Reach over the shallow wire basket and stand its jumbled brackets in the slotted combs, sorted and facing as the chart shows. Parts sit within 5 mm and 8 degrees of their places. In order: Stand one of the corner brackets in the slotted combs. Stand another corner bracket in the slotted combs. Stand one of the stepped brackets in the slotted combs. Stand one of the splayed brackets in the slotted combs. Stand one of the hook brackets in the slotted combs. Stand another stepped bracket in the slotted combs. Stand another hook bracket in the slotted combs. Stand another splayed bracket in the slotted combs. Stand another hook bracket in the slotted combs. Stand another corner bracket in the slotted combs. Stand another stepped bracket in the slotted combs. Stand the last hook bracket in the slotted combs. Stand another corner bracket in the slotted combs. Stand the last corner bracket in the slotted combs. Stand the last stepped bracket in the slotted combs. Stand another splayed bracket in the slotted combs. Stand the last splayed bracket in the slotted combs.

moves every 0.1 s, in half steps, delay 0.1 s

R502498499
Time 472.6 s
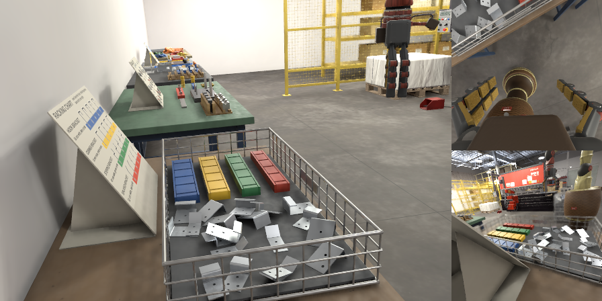C518 R601553498500600500524500597132e668412458

B501499500
R503496500 B505496500
B509493500
B514489500
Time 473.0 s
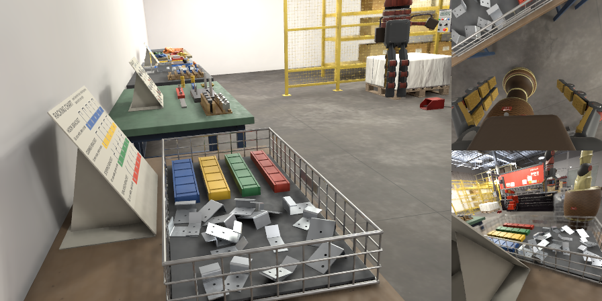C518 R600552499499600501524499597132e667412459

B519485500
B523482500
B527479500
B531476500
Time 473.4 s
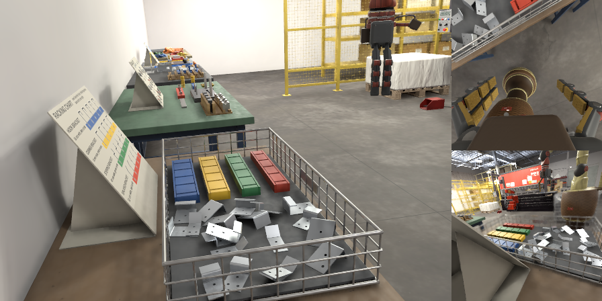C518 R593553508500600501524500597132e661412467

B534473500
B537471500
B540469501
B542467501
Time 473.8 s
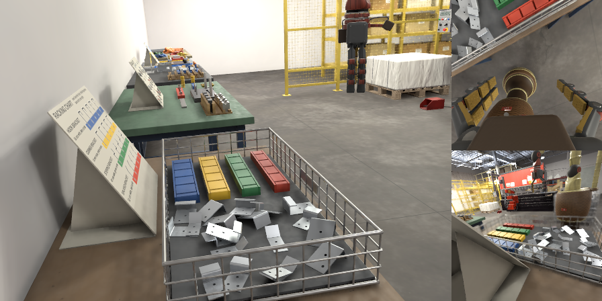C518 R582553523500600501524500597132e650412481

B543466500
B544465500
B545465500
B545465500
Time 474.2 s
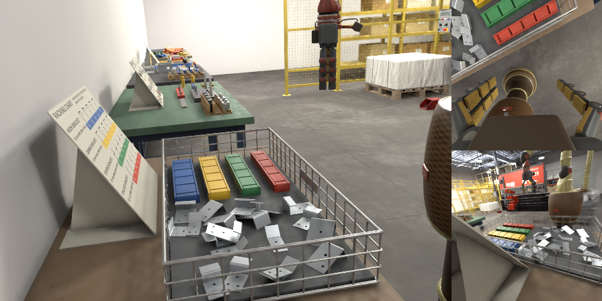C518 R567553542500600500524500597132e636412499

B545465500
B543466500
B542467500
B540469500
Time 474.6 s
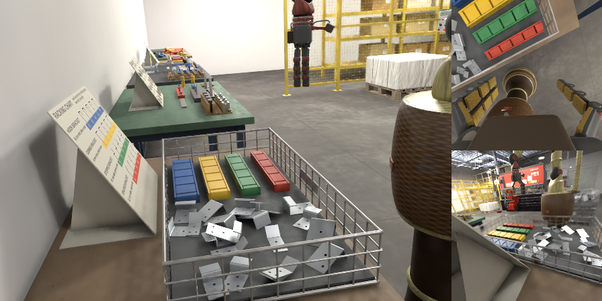C518 R552553561500600500524500597132e621412518

B537471500
B534473500
B531476501
B527479501
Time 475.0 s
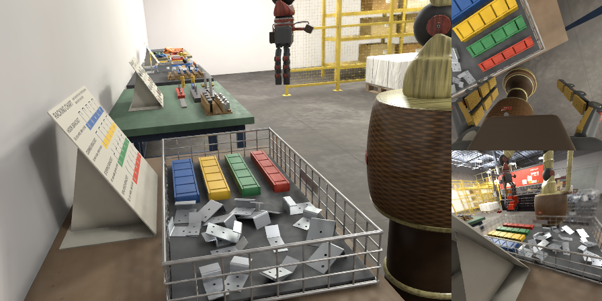C518 R541553576500600500524500597132e609412534

B523482500
B518485500
B514489500
B509493500
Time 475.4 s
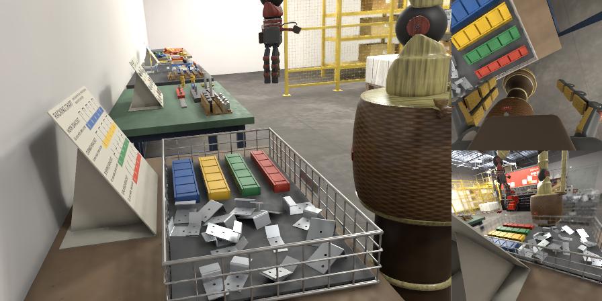C518 R533553585500600500524500597132e601412544

B505496500
hold
hold
R497498492
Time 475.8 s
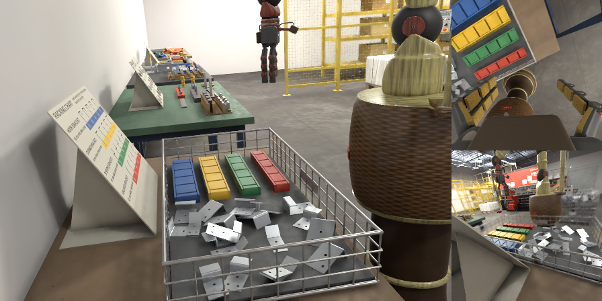C518 R532553587500600500524500597132e599412547

R491500482499498498500
R477504462498496497500
R464508439496494495500
R452510413496492495500
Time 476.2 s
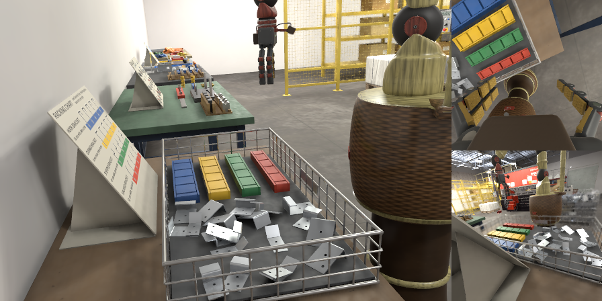C518 R528554581501600499522500598132e597413546

R444510391495490494500
R444512381494490492500
R446514380492490493500
R448512380493490495500
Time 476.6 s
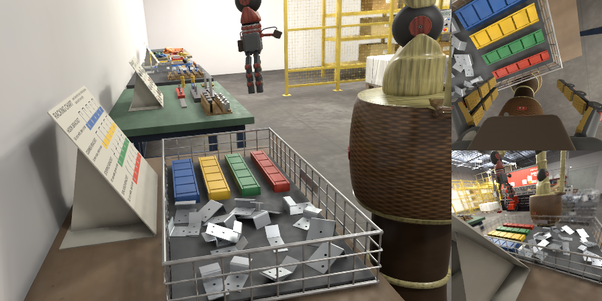C518 R517557558507600497515502599132e588415541

R453512379495488494500
R457510378494488492500
R459512377494490492500
R463512376497490492500
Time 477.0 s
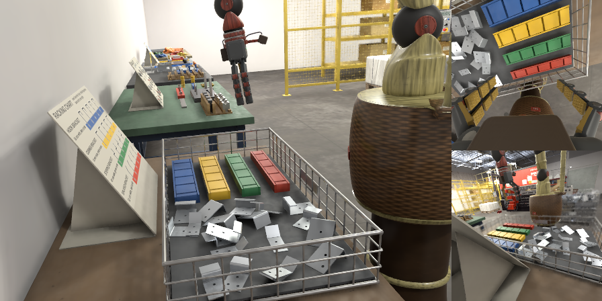C518 R506560532514599496507503600132e576420533

R468512375497490492500
R471510373497490492500
R475510372497490492500
R479512374498490491500
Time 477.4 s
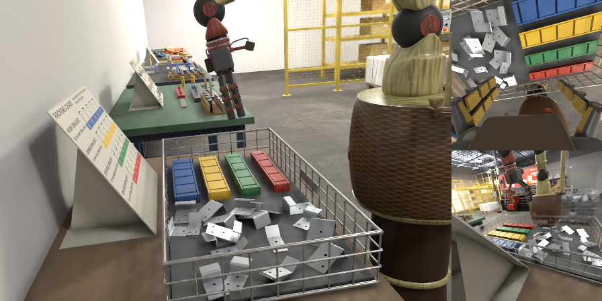C518 R499563505520598497500503600132e566426521

R484512373498490491500
R485512372499488493500
R489510371499488493500
R495510371501490492500
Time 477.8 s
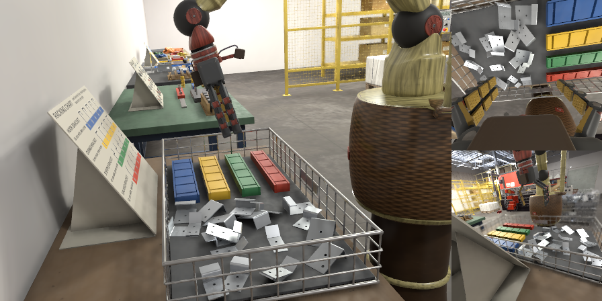C518 R495566477527596500491502600132e558435506

R499510373502490493500
R502510386502490493500
R504506405501492494500
R503504439499494496500
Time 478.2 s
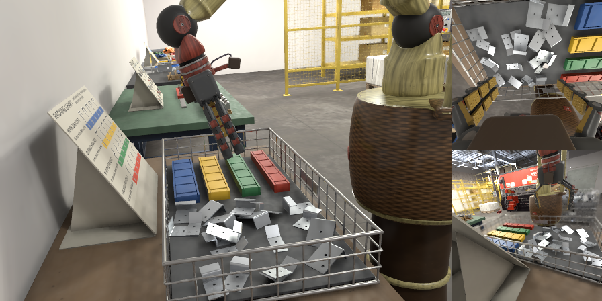C518 R495569451533594506484500599132e552445490

R504500469
R504496492
R504496499
hold
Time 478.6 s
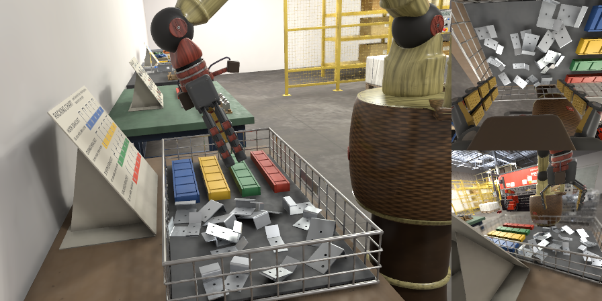C518 R495570444534594506482500598132e551450485

R503498500500500500500
hold
R509500498500498503500
R519504492498494504460
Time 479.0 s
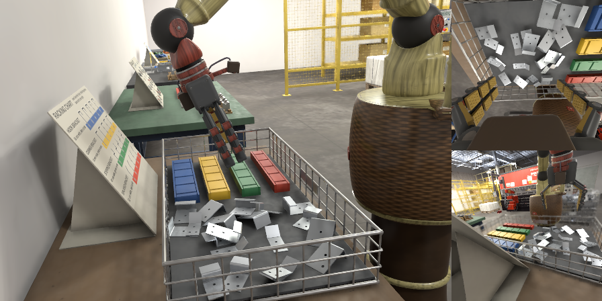C518 R495570444534594506482500598132e551450485

R544514478499488508460
R565526466497482512460
R595538456495474517500
R613544449493470521460
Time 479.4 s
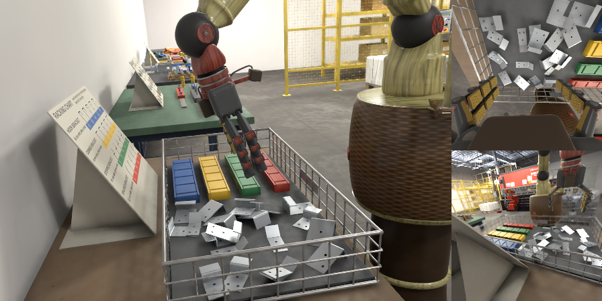C518 R506575438526596508472500596125e557446482

R621548450491466520460
R623550456488466520460
R623554462486466518460
R614560466488466517500
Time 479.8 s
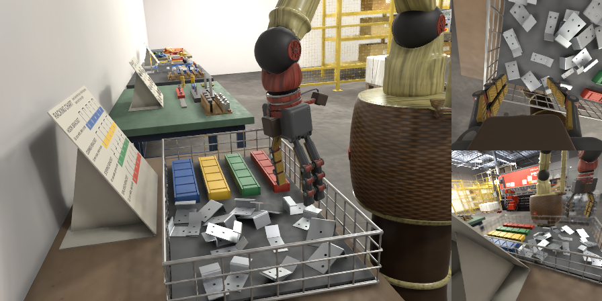C518 R531587428510599506449500586090e573440475

R581574477492476512500
R543582489494488505500
R514566499
R503536500
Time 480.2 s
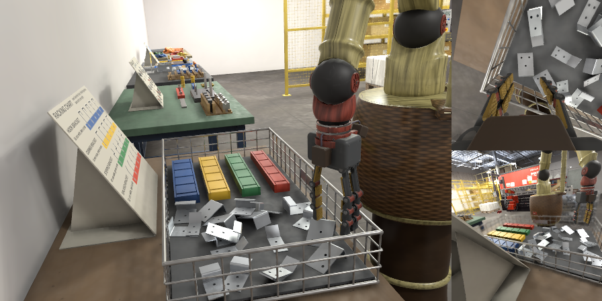C518 R546603424502600502436500577064e580443468

R501512502
hold
hold
hold
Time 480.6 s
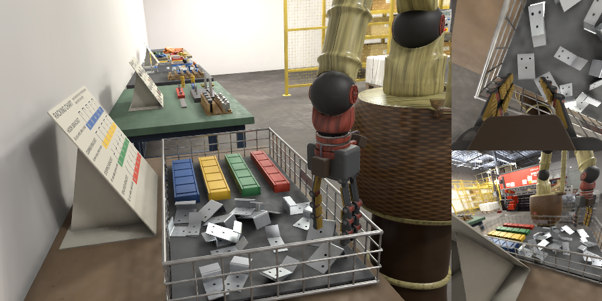C518 R546606424502600501437500577064e579447466

hold
hold
R502494503
hold
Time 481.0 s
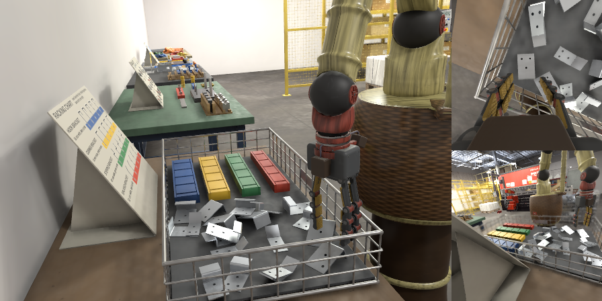C518 R546606424502600501437500577064e579447466

R502494503
hold
hold
R504508502500498500500
R507520502502498499500
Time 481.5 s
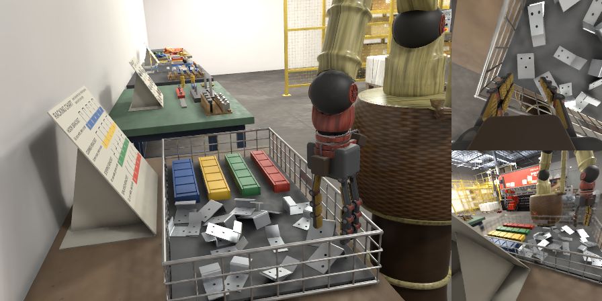C518 R546606424502600501437500577064e579446466

R507532502
R504534502
R502532503
R501528502500500503460
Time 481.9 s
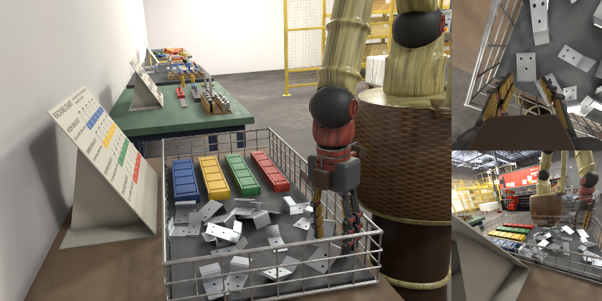C518 R547613424503600502436500577064e577451464

R501518502500500503460
R504510502500500500460
R503502500
R501500502500500500460
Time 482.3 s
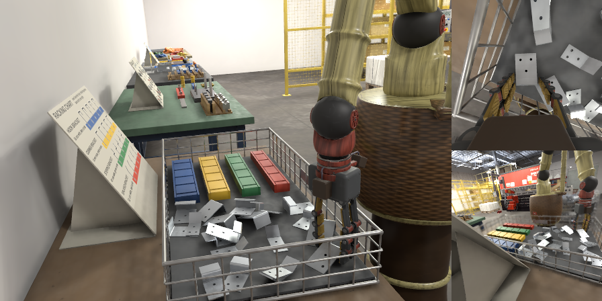C518 R547617424503600503436500577054e576455462

R501496502498500501460
R501496502500500500490
R501496502500500500490
R501496502500500500490
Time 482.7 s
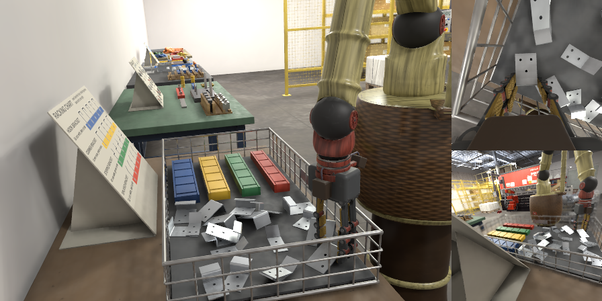C518 R547618424503600503436500577047e575455462

hold
R503496500
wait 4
R501488502
R501476504500498500500
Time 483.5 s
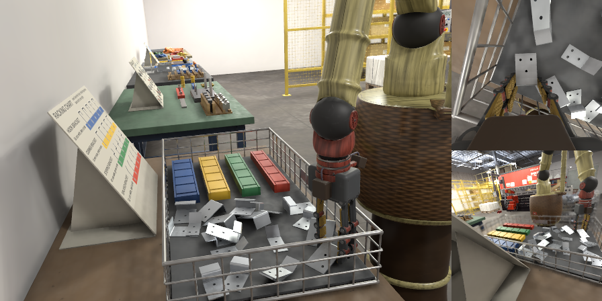C518 R547617424503600503436500577047e575455462

R493452513504494499500
R484436531510486497500
R460438562521472494500
R439454594534458491500
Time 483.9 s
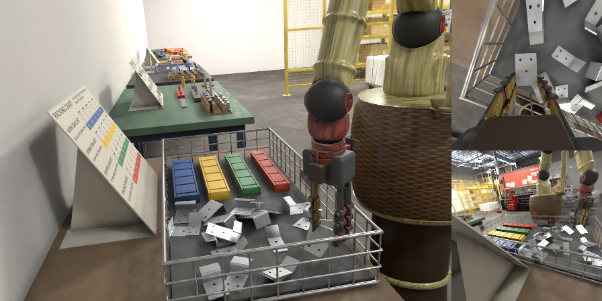C518 R544608428504600507430497572047e576449465

R424466611540454489500
R420470615543456489500
R420470615544458491500
R423470615547458491500
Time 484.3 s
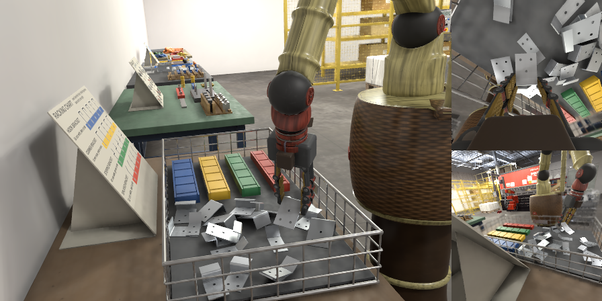C518 R527601451505593535411489544047e569450470

R420470612547460491500
R417472611547464491500
R416476613548466490500
R414482611549468492500
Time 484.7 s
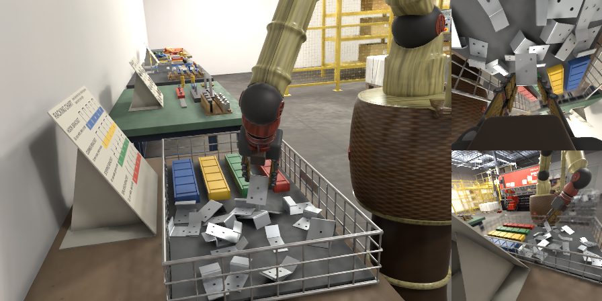C518 R510596475499577564402487513047e560456471

R413492609551470490500
R415502605552472492500
R422508595548476493500
R437508578542482495500
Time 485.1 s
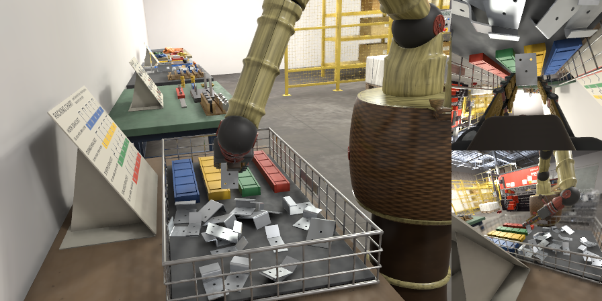C518 R491596497489551585401495490047e549471472

R460504552529488498500
R478502530517492499500
R493498513
R501498504503498500500
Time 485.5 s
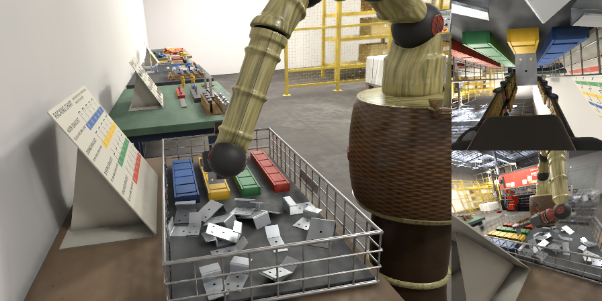C518 R482597507483535592402500482047e542483474

hold
hold
R503498498
R506500495
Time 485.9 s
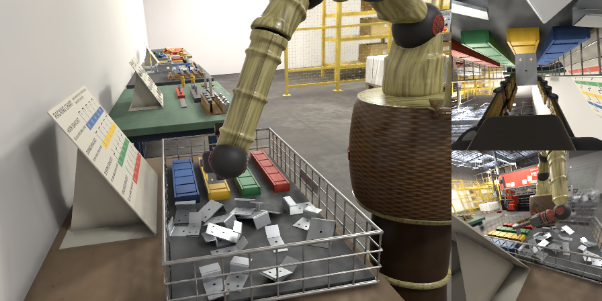C518 R482597507483534592402500482047e542484474

R508508497502500499500
R504516499
R503520500
R503520500
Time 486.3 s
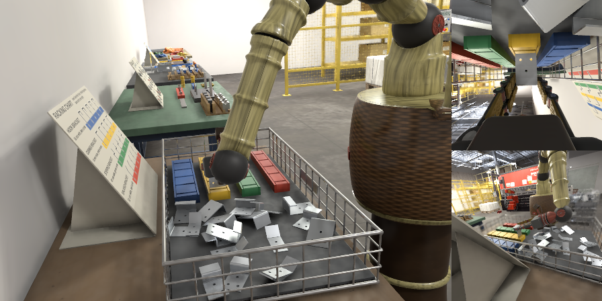C518 R483600506483534593402501482047e542487473

R504522502
R502524503498498501500
R501520502
R503514500
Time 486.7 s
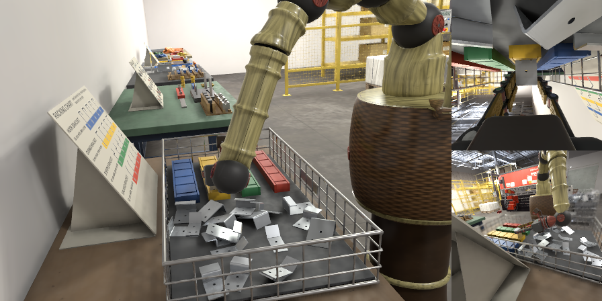C518 R483606506483534593402500481047e541491472

R503506500
R501500502
hold
hold
R501496502501500502511
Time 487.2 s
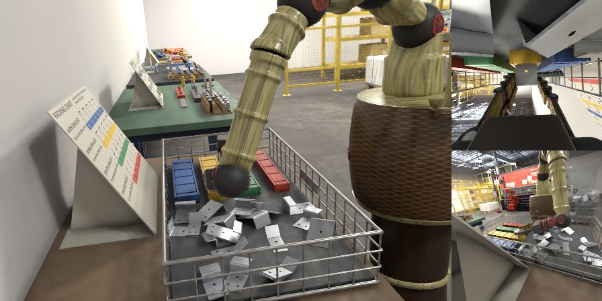C518 R483608506483534592402501481047e540494472

hold
hold
hold
hold
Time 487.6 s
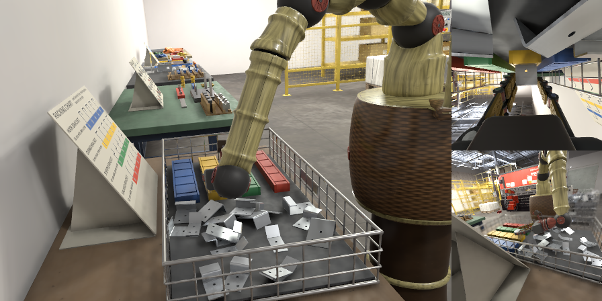C518 R483608506482533593402500481050e540494472

hold
hold
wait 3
R504496502
hold
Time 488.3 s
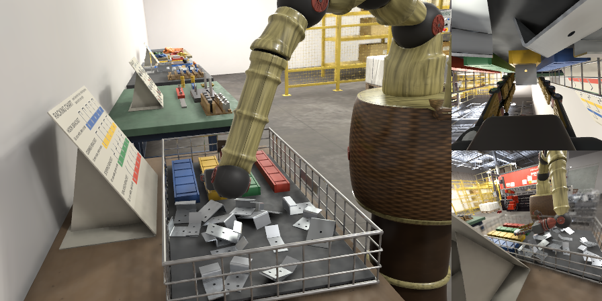C518 R483608506482533593402500481058e540494472

hold
hold
R503486500
R503474500497502500500
R507450499490506497500
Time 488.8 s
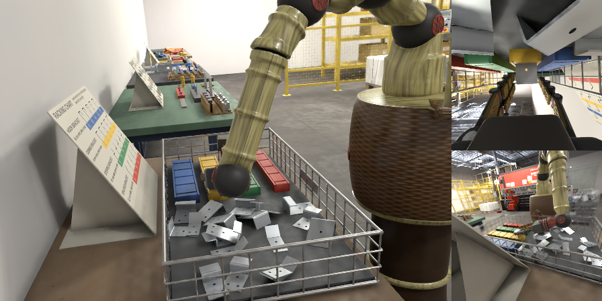C518 R483606506482533593402500481058e541493472

R514436499480514498506
R521450491462528497500
R528480480443540496500
R525500470434546501500
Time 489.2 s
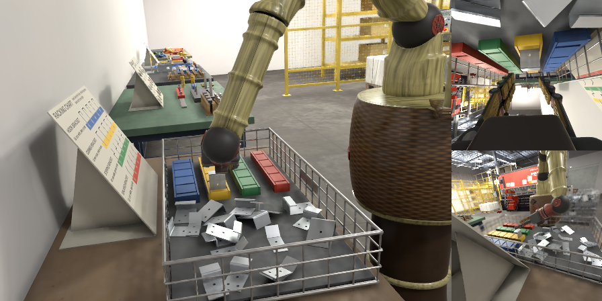C518 R486597504496552585400500495059e542478476

R520508461433548505500
R513512452435550511500
R503514446435550518500
R493514447437550524500
